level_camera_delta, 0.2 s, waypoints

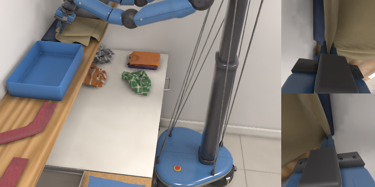R -429 868 1872, -59 80 7, -80 -59 11, 4. L -422 866 1655, -43 90 6, 89 43 -12, 11. Base. Camera 2083, 1 62 79, 100 -2 0

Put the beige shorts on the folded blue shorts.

R492504501501500501496 L491501500500500498495 B500500500
